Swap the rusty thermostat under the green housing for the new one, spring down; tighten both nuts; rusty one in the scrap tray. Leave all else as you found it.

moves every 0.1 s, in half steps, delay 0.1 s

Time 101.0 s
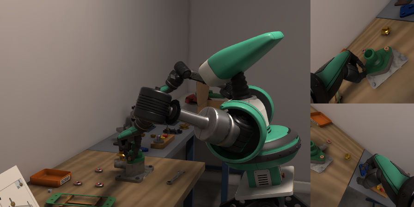C510 R503593714500600500405500530014t515526624i515567625m506544574r490540566l479539560e591571757 L478623650500600500591500459001t515465623i516441624m506456568r491460560l479460554e499556554

L500500500500384500500i501509497m500500497r500499497l500499498e488476617
L500500500500384500500
L500500500500384500500t502489497m500499497l500499499e495500604
L500502500499396498500t501493498i501505498m500500499e500504584
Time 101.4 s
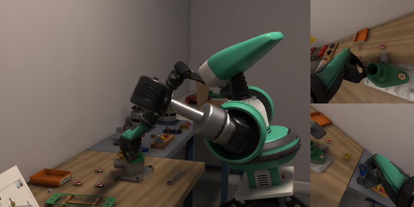C510 R503593714500600500405500530014t515526624i515567625m506544574r490540566l479539560e591571757 L478623650500600501592500540002t514465624i516442624m506456565r490459557l479459552e496551575

L502500500499428498500t500499500i500501500m500500501r500500501e508494562
L500502498498476500500t500501500i500499500l500501501e510484525
L500500498498542500500i500499500
L502500499499592498500
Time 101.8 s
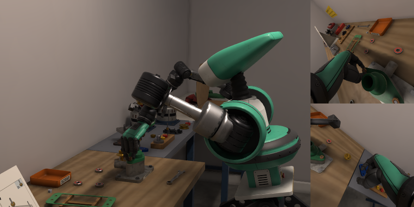C510 R503593714500600500405500530014t515526624i515567625m506544574r490540566l479539560e591571757 L478623650499600500571500570004t514467624i516441624m506456565r491459558l478460552e497549588

L500498498498612500500
L500498500500614500500
L500500500500614500500e508518389
L502500500500614500500
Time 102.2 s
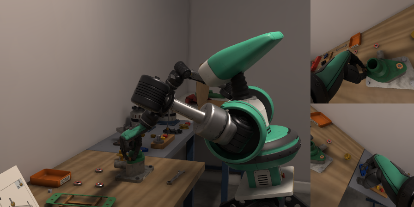C510 R503593714500600500405500530014t515526624i515567625m506544574r490540566l479539560e591571757 L478623650501600500600499498005t514468624i516439624m506456565r491459558l478460553e497550571

L502498500500612500500
L500498500500608500500i500501500e517536414
L499498498502598500500
L498498500502590500500i500502500
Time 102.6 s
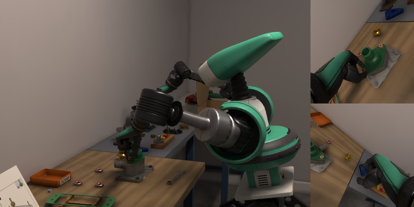C510 R503593714500600500405500530014t515526624i515567625m506544574r490540566l479539560e591571757 L478623650500600499568499427005t514467624i516439625m506456565r491459558l478460553e500556551

L500500500500574500500t501497500i500501500m500501509r499501508l501501507
L500500502500552498500t501493498i500506498m500501507r499500506l501501505
L500500500502514499500t502488497i502510497m500500501r500499501l500499501e500502498
L500498500502464500500m500500497r500500497l501500497
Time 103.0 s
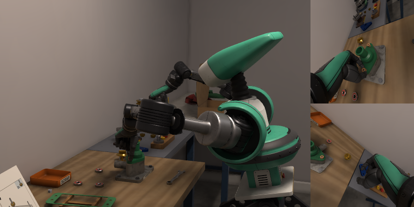C510 R503593714500600500405500530014t515526624i515567625m506544574r490540566l479539560e591571757 L478623651500600500528500404002t515465624i516440624m507457572r490460564l479461558e501562545

L500498500500430500500t501489496i501509497m500500497r500500497l501499498
L502500500500414500500t501489497i501510497m500500497r500500497l501499498
L500498500502406500500m500500497l500500498
L500498500502398500500m500500497r500499497l500500498
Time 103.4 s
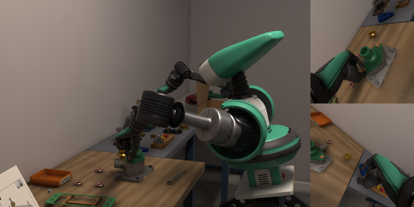C510 R503593714500600500405500530014t515526624i515567625m506544574r490540566l479539560e591571757 L478623650500600500571500430001t515464624i516440625m507456567r490459560l479460554e501557548

L500500500500390500500e483464595
L500500502500386500500m500499498r500499498l500499498
L498500500500384500500e489478613
L498500500500384500500
